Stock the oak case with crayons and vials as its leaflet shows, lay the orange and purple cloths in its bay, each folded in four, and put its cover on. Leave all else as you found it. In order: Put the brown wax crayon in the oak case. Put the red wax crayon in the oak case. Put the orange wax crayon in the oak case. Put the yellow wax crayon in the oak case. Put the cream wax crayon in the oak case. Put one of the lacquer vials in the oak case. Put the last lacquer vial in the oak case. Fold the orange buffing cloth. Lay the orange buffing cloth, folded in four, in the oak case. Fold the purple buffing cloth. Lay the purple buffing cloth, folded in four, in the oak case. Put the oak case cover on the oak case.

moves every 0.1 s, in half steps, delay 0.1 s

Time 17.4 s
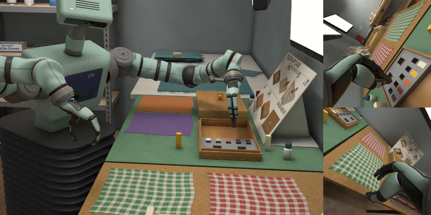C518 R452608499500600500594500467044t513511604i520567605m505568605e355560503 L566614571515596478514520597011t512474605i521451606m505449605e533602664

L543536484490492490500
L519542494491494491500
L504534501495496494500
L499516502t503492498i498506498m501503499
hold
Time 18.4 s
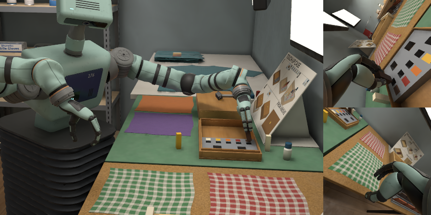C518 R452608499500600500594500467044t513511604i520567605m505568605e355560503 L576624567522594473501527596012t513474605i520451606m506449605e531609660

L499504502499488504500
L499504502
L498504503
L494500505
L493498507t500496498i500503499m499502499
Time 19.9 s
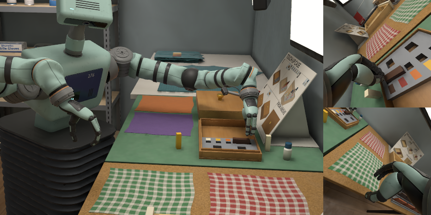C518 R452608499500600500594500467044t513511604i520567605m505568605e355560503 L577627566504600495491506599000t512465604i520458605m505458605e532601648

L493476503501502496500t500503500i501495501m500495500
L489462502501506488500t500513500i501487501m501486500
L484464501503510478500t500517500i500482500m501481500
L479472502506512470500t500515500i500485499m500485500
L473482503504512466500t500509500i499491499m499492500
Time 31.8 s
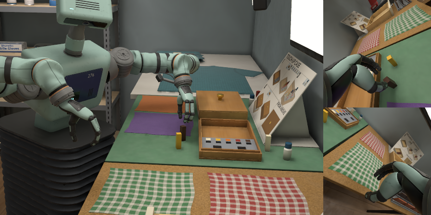C518 R452608499500600500594500467044t513511604i520567605m505568605e355560503 L522622586493600496454500589031t513482604i520439606m506439605e531591681

L497496500505500493500
L499496502501500498500
hold
hold
L500514503500498500500
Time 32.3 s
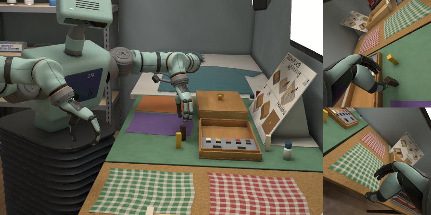C518 R452608499500600500594500467044t513511604i520567605m505568605e355560503 L522621586500600500454500589031t513482604i520439606m506439605e532590678

L503530502500496500500
L502534501e498532499
L499534502
L499532502
L499526502
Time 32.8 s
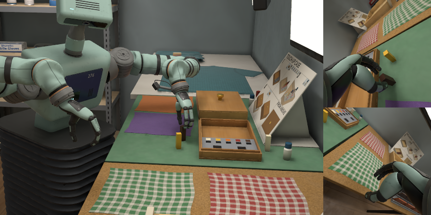C518 R452608499500600500594500467044t513511604i520567605m505568605e355560503 L523629586500600500453500588031t513482604i520439606m506439605e532595678

L499514502
hold
hold
hold
Lt500496500i500506500m500505500
hold
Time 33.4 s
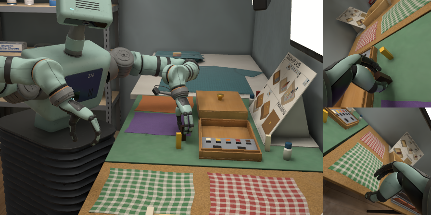C518 R452608499500600500594500467044t513511604i520567605m505568605e355560503 L523633586500600500453500588031t513482604i520439606m506440605e531597679

Li500506499m500505500
Lt500497500i500506499m500505500
Lt500497500i500505500m500505500
Lt500497500m500505500
Lt500496500i500504500m500505500
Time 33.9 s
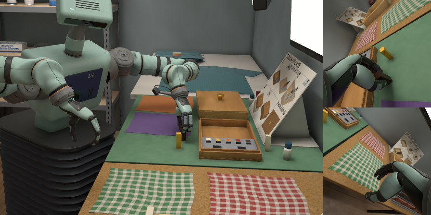C518 R452608499500600500594500467044t513511604i520567605m505568605e355560503 L523633586500600500453500588016t513477604i520449605m506448605e531597679

Li500505500m500505500
Lt500501500i500505500m499500500
Lt500497499i500501499m499501499
Lt500491498i499502499m499503498
Lt501488497i499502498m500505498
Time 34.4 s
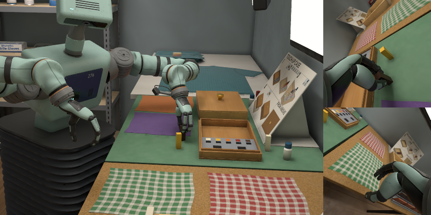C518 R452608499500600500594500467044t513511604i520567605m505568605e355560503 L523633586500600500453500588014t513477604i520451605m505450605e531597679

L498482503t501490497m500504498
L498456503i499505498m500505498
L503428500500504497500t501491498
L508408499496514492500
L531420490494522488500
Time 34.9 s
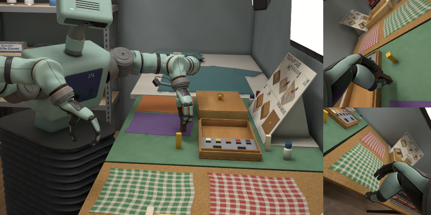C518 R452608499500600500594500467044t513511604i520567605m505568605e355560503 L523622586502600499455501589012t513475604i519451605m505451605e532592678

L568456477492524487500
L591484468490524486500
L599496467490524486500
L599498467489524488500
L601500468489522488500
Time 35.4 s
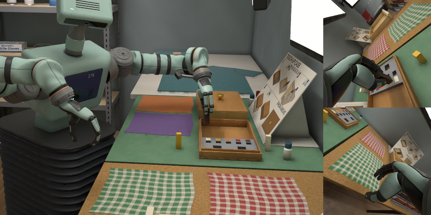C518 R452608499500600500594500467044t513511604i520567605m505568605e355560503 L545613578512599490478512597012t513475604i519451605m505451605e532593677

L599500467490522486500
L600498465489522485500
L588508469489522485500
L567524478490520486500
L542536488491516489500
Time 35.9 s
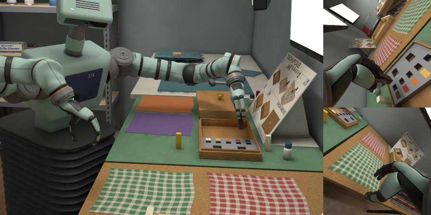C518 R452608499500600500594500467044t513511604i520567605m505568605e355559503 L572616568520595476503523597012t513475604i519451605m505451605e533601662

L520544497493512493500
L504536501496508495500
L499514502
hold
L497498500498500499500
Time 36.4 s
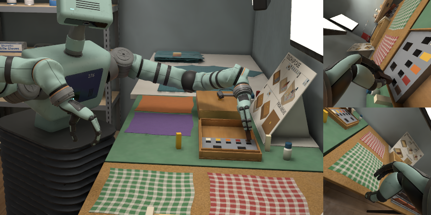C518 R452608499500600500594500467044t513511604i520567605m505568605e355559503 L575623567522593472510526596012t513475604i519451605m505451605e532606661

L499498502
L499498502500500500500
L500500500504500498500
L500506497510500497500
L500508497510500497500
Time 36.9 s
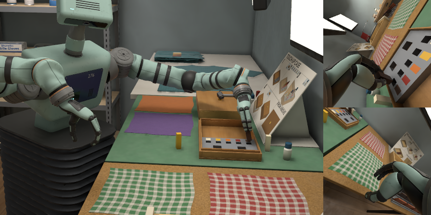C518 R452608499500600500594500467044t513511604i520567605m505568605e355559503 L575624567523594473511525596012t513475604i519451605m505451605e532606661

L500506500
L498504503
L497502505
L495500507
L494498508t500490497i500504499
